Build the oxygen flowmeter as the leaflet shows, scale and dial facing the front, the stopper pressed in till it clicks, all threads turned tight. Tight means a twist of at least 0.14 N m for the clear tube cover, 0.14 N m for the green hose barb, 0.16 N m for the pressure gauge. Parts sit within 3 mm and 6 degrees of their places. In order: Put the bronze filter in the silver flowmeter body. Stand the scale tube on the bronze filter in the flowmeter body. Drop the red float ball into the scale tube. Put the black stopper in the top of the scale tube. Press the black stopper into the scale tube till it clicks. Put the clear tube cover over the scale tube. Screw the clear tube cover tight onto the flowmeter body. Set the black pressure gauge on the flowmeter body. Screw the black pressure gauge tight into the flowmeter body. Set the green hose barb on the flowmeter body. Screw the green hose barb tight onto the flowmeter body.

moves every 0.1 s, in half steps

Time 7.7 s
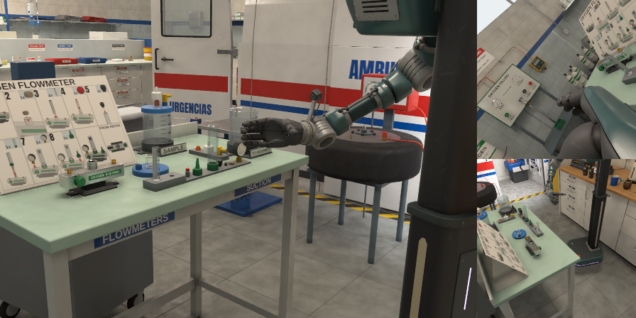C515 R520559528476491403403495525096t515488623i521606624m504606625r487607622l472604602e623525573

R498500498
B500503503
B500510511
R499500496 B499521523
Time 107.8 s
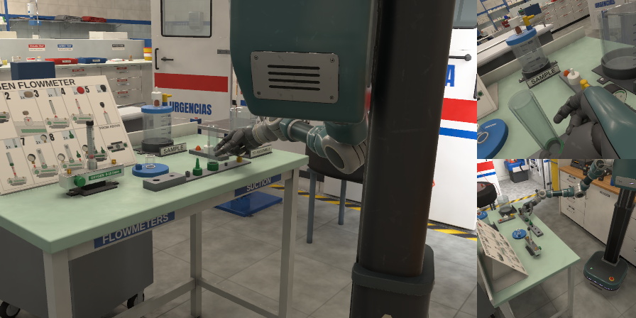C515 R486588594418557492489498599026t515519624i515575626m506544574r490541566l478539559e561562496

R483514493
R491504495500500500500
R496500497
hold
hold
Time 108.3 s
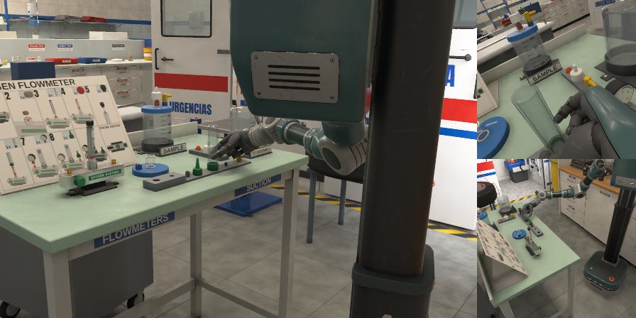C515 R484589594418557492489498599026t515519624i515575626m506544574r490541566l478539559e559562496

Rt500501500i500498500
Rt500505500i500495500
Ri500495500
Rt500504500i500495500
Rt500504500i500495500
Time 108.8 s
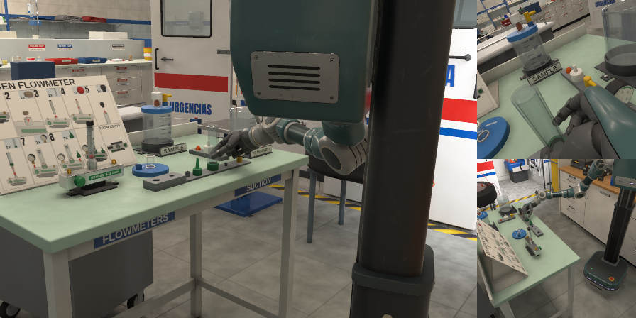C515 R484589594418557492489498599018t515523624i515569626m506544574r490541566l478539559e559562496

Rt500504500i500495500
Rt500504500i500494500
Rt500501499i500497499
Rt500506499i500493498m500500499r500500498l501500499
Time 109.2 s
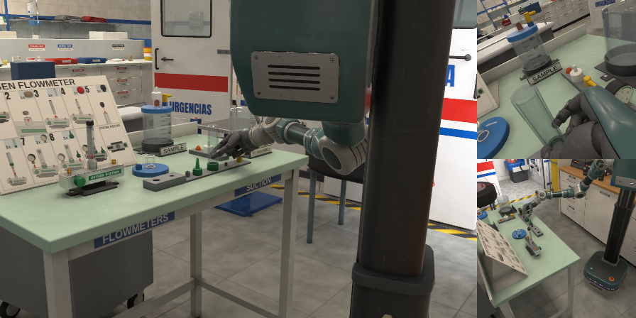C515 R484589594418557492489498599016t515524624i515566626m506544574r490541566l478539559e559562496

Rt500511498i501490497m500500497r500500497l501500497
R501496496t501512497i502490497
R501486496t501512497i502488497m500500497r500500497l501500497
R500472498t501512497m500500497r500500497
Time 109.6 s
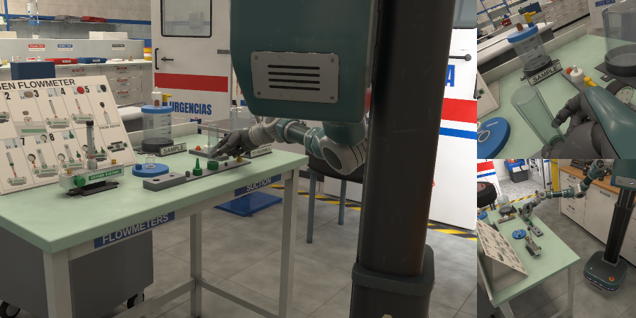C515 R484588594418557492489498599014t515526624i516566625m506544570r490540563l479539556e560562496

R491458491m500500497r500500497l500500498
R479450481500498500500m500500497r500500497l500500498
R455444465
R436438454500496500500m500500497r500501497l500501498
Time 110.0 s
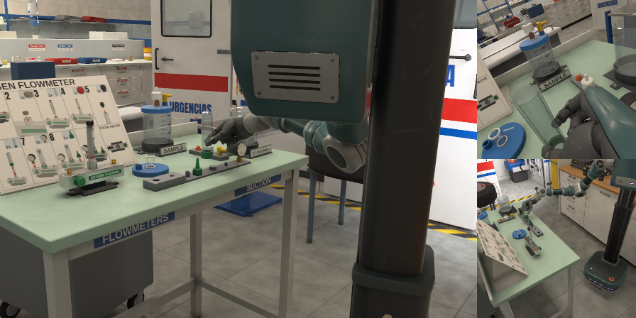C515 R478578589418557491488498599014t515526624i516566625m506544567r491540559l479539554e562561497

R423438446
R419440445500496500500m500500497l500501498
R417444445r499501498
R417444447500496500500
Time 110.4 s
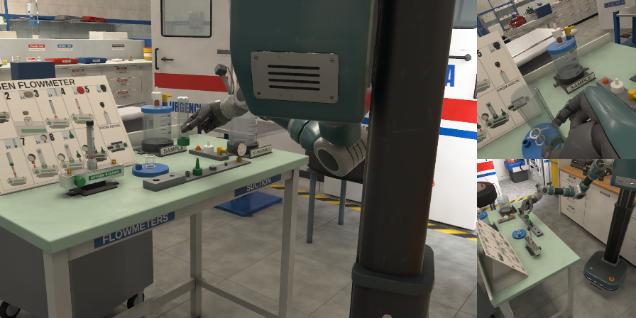C515 R462566578418557489486498599014t515526624i516566625m506544564r490542557l479541552e557563497

R417446447m500501499l500501499
R417448445500496502500
R417450445m500501499r500502499
R417450445500496500500
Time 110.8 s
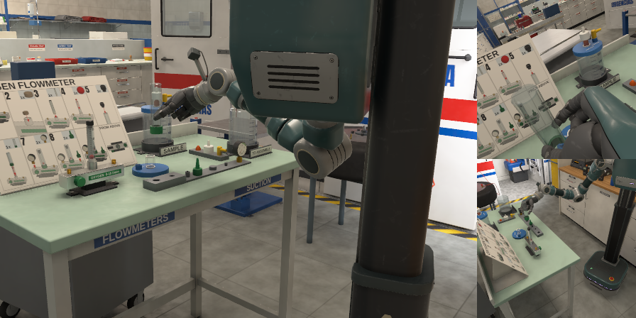C515 R445556568418556488484499599014t515526624i516566625m506545563r490543556l478542551e546565498

R415450445
R416452443500496500500
R414454442
R415456445500496500500
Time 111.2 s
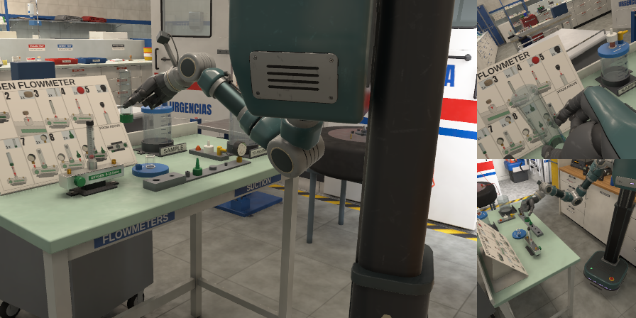C515 R427547557419556486482499598014t515526624i516566625m506545563r490543556l478542551e532565499

R415460445
R419466447
R432478453502496500500
R449494464
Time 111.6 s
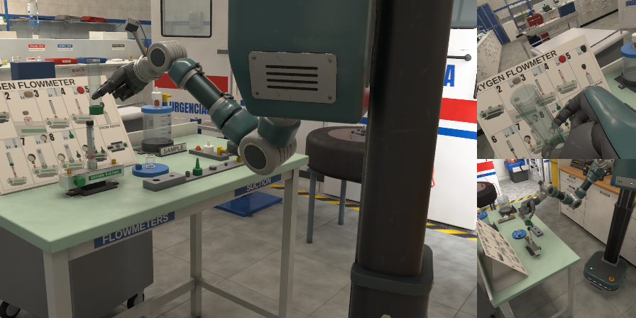C515 R412542547419557484480499598014t515526624i516566625m506545563r490543556l478542551e517564498

R473502480
R491500491500500502500
R501498496
hold
